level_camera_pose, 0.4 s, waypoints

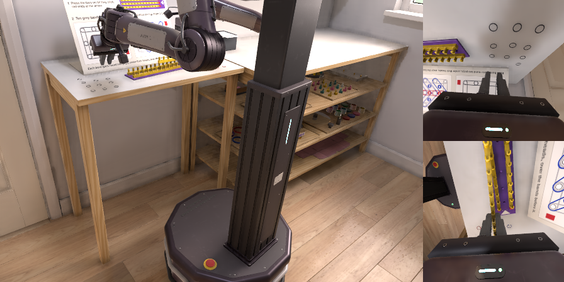R -75 343 1284, 0 100 1, -65 0 76, 8. L -344 341 1084, -37 74 56, -83 0 -55, 14. Base. Camera 1216, 3 51 86, 100 -7 0
R481586571500600501435500576008 L414585521463574556417500445014 B500500500

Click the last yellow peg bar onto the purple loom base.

R462586560499600501435499576000 B499500500
